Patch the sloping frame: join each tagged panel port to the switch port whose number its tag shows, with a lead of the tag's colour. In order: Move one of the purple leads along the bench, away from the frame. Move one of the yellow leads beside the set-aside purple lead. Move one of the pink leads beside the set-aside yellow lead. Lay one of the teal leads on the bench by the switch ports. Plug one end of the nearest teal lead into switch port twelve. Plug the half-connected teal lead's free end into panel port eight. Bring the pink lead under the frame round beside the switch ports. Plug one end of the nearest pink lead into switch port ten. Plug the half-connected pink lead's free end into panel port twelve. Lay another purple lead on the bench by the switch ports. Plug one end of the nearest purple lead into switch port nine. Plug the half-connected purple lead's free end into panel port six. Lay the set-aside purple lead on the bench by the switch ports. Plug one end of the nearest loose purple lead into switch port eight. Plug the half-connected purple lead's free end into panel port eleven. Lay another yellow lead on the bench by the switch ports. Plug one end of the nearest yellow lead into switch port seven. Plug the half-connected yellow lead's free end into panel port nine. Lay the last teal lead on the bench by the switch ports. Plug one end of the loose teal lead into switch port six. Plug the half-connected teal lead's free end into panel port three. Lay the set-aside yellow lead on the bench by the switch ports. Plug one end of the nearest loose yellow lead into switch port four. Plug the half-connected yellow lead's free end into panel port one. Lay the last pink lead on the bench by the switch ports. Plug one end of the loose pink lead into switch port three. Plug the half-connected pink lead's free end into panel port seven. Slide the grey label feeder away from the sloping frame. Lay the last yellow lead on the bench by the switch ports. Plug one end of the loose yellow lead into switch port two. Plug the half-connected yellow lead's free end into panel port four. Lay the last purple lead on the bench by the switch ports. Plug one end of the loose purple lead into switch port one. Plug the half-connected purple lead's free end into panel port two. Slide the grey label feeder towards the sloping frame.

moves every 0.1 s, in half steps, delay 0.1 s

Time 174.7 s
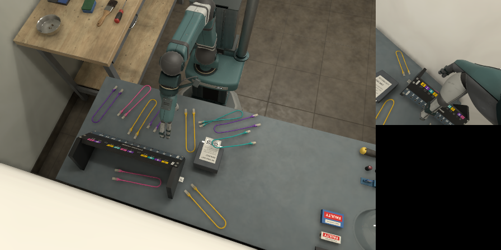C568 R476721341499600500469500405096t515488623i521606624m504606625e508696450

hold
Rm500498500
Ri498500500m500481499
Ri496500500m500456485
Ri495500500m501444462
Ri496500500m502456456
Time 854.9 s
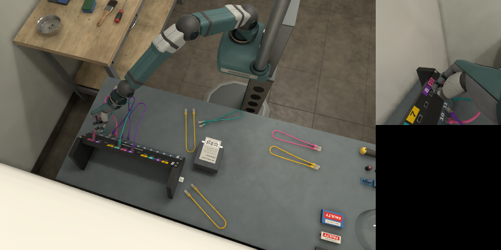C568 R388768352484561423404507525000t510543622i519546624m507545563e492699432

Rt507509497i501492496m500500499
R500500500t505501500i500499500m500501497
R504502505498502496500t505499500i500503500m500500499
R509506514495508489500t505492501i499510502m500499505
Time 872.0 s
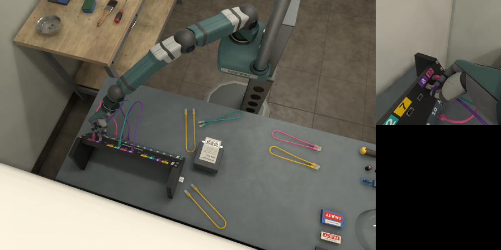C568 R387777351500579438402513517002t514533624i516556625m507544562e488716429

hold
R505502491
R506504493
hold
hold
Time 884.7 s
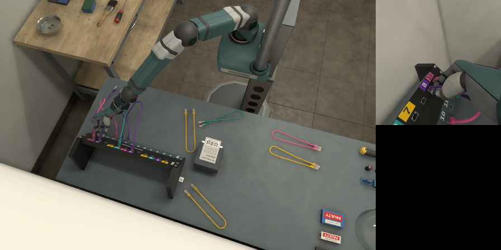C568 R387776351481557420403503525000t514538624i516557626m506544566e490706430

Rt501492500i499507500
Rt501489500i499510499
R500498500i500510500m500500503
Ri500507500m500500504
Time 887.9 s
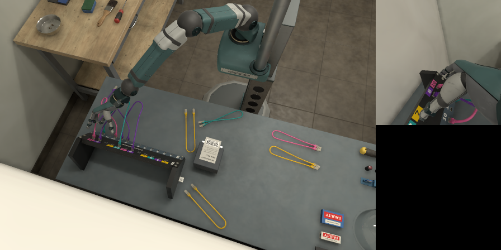C568 R391763352481557420403504525072t515488623i515606624m506543575e494695433

R504464518
R505470515
R503474512500502500500
hold
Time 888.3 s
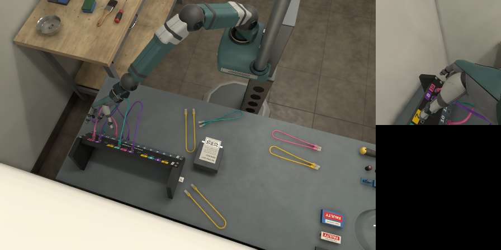C568 R392757356481557420404504526072t515488623i515606624m506543575e496689435

hold
R500500500
hold
hold
hold
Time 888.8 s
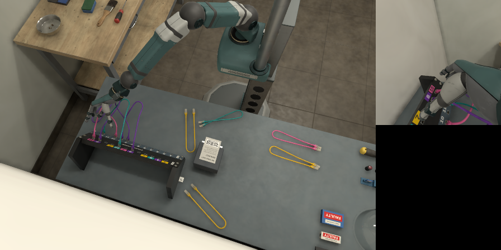C568 R392755356480557420404504526072t515488623i515606624m506543575e497688436

B496500500
B484500500
B469500501
B455500501
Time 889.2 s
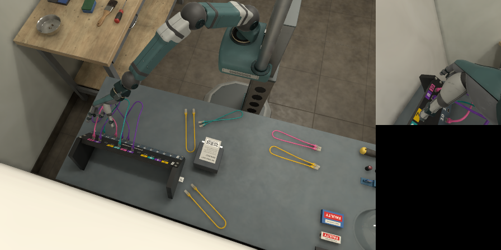C568 R395756356480557420404504527072t515488623i515606624m506543575e499688435

B445500501
R501500502 B440500501
B440500501
B444500501
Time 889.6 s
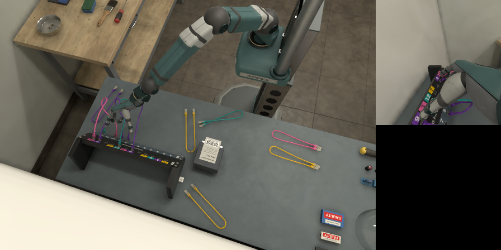C568 R417755348481557420404504526072t515488623i515606624m506543575e519688429

B454500501
B467500501
B482500501
hold
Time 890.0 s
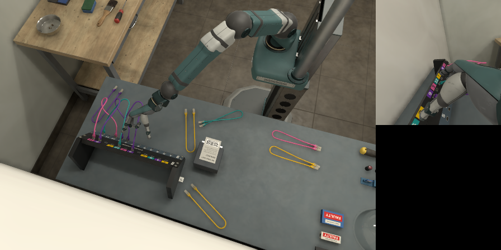C568 R435755342481557420404504526072t515488623i515606624m506543575e538688422

hold
hold
hold
R503500501t500501500i500499500
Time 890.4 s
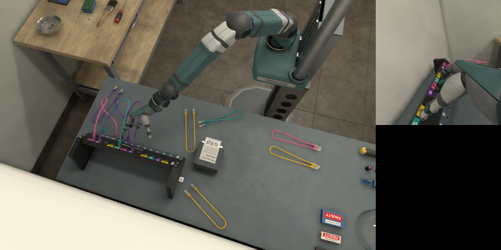C568 R435755342481557420403504526072t515488623i515606624m506543575e540688422

R504504505509496500500t500512502i500488502
R511506508521490501500t500513501
R520510510533482504500t500514499i500485496
R527516514544474504500t500511494i500490494
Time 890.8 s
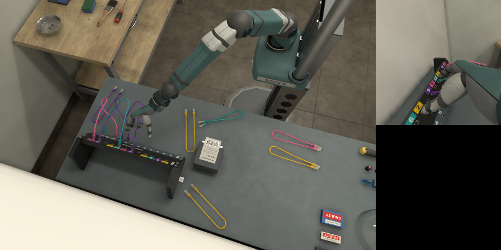C568 R437757343484564425402501521056t516499625i515595626m506543575e540687422

R533522518556464502500t500505499i500495500m500500499
R538526520565454502500t500500501i500499497m500501500
R542530520567446502500t500501498i500499499
R543534522566440500500t500503501i500496498m500500499
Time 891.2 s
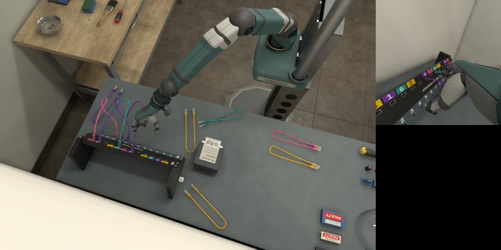C568 R444762348498589455400494493045t515505623i515587622m506544574e541685423

R546536523565436498500t500500499i500500498m500499500
R546536523560432496500t500501498i500501500
R548536522557430495500t500504498i500498500m500500499
R548536522554426492500t500500497i500501499m500501500
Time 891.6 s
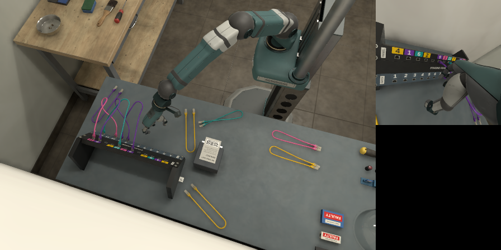C568 R454770355509600501415509449043t516507621i515586620m506543574e541687421

R549538524550424490500t500500497
R549538524545422488500t499498498m500500501
R550540525542420485500
R550540525538418482500
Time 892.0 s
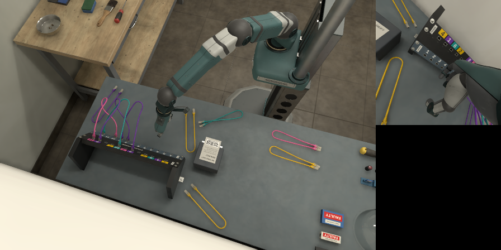C568 R464778362505592539454537419042t515508618i515586619m506544574e540693417

R550540527533418480500
R551538529529418477500
R552538531526416475500
R552538531521416470500
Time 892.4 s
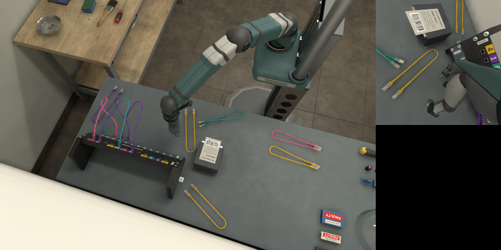C568 R473786368487581557511558420043t515507618i515586619m506544574e539698414

R550538532520418466500
R549538534514418465500
R550538536511418462500
R550536536506420457500
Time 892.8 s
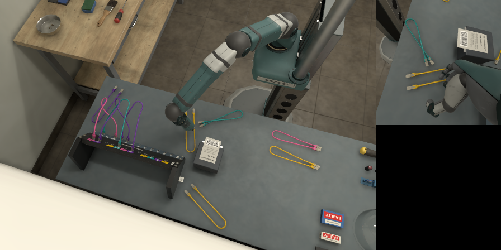C568 R482793374473578556560559446043t515507618i515586619m506544574e539701411

R546534536504426456500
R542534533501430455500
R535528528498442459500
R531524523496454464500
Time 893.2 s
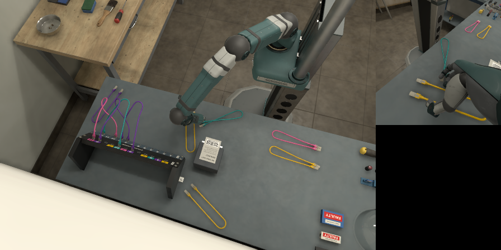C568 R493801381472587540595532496043t515507618i515586619m506544574e539704409

R522516518496468473500
R515510513498478481500
R507506506
hold
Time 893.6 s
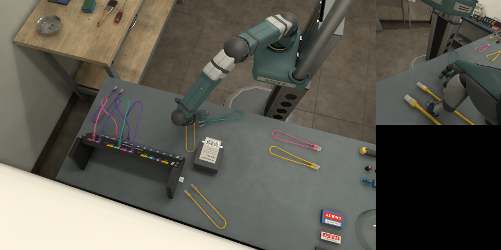C568 R497805384480592533597516516043t515507618i515586619m506544574e538707409

R500500500500500500500
hold
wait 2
R489500510500502500500i500500501
R477498517500506500500
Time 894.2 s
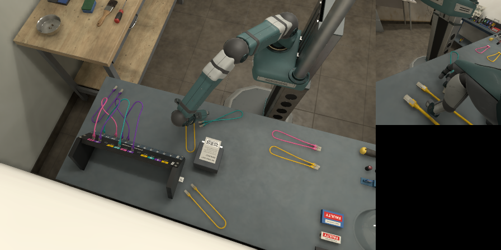C568 R497805385480592533597515516043t515507618i515586619m506544574e538708409

R467498524500508500500
R464500526500510500500
R473510522500508500500
R484520512
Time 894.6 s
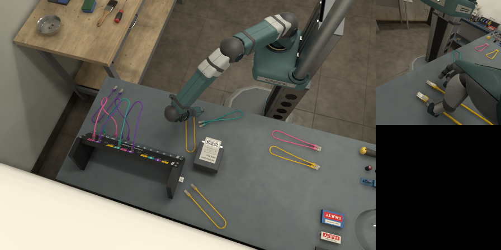C568 R490805390482592535598515510043t515507618i515586620m506544574e535710412

R495522503
R500520500t501502497i500496495
R500514500t501503499i500498500
R498512501t501506500i500495500m500500498
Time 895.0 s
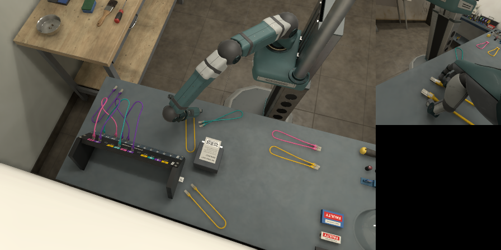C568 R489809391483592535598515509042t515508618i515585619m506544574e533714412

R499510503500502500500t500503494i500496492m500500499
R500514504t500503492i500497492m500500501
R499516503i500498493m500500501
R499510503t500503494i500497496
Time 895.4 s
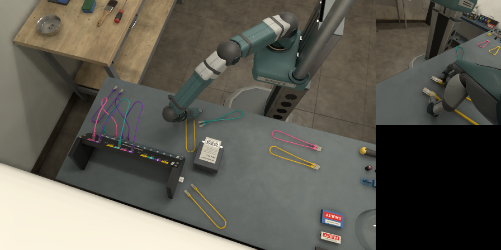C568 R489811391483592535599515509033t516513611i516580611m506544574e532716412

R499508503t501504496i501496497
Rt501505497i501496498
Rt501504499i501495500
Rt500499500
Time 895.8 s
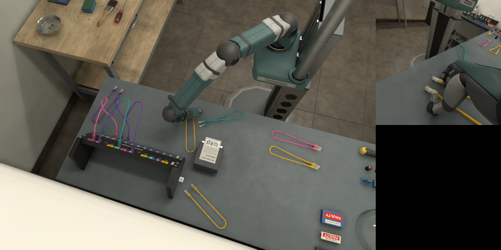C568 R488813392483592535599515509027t516518606i516576607m506544574e532717413

Ri500495500
Ri500495500
Ri500495500
Ri501495500
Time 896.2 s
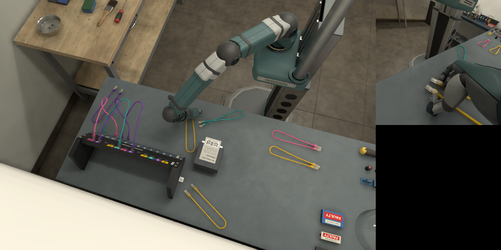C568 R488813392483592535599515508025t516517607i517570607m506544574e532717413

Ri501495500
Ri501495500
Ri500495500
R500500500i500495500
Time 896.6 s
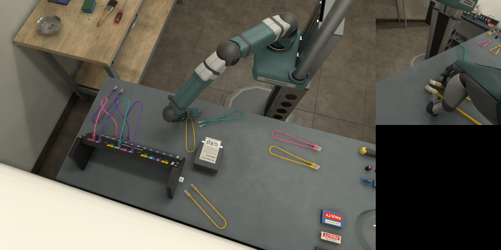C568 R488813392483592535599515508022t516516607i518564608m506544574e532717413

Ri500495500
Rt500502500i499511500
Ri498515500
hold
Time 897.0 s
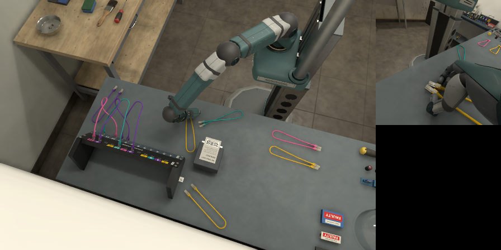C568 R488813392483592535599515508022t516517607i517565608m506544574e532717413

hold
Ri499504500
hold
Ri500503500
hold
R502498499
R502486499
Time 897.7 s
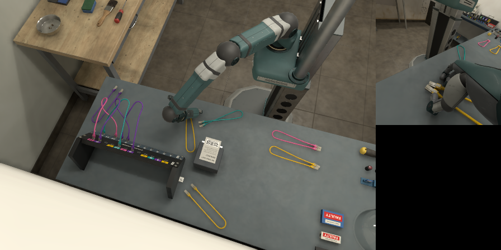C568 R488813392483592535599515509027t516518607i516576607m506544574e532717413

R502472499i500500501
R500464500i500498500
R500466500
R500480500
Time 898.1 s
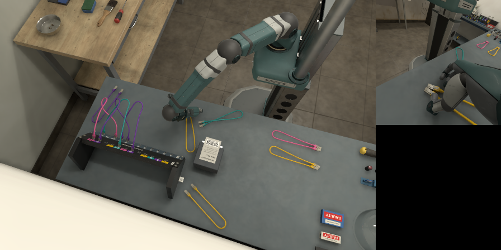C568 R489808392483592535598515509027t516518607i516577608m506544574e533714413

hold
hold
R499500498i500499500
R500504487500498500500t500502500i500498500
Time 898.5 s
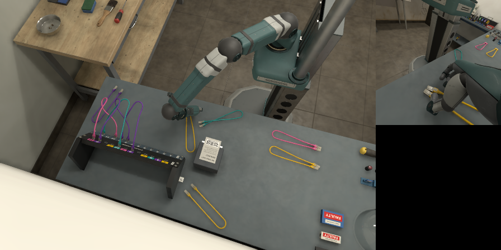C568 R489806391483592535598515509026t516518607i516575607m506544574e533712413

R502508472500496500500t500504499i500496499m500500498
R504510463500494500500t500501500i500499500m500500499
R504508465500494500500t500503499i500497499m500500499
R502506481t500499500i500499500m500500501
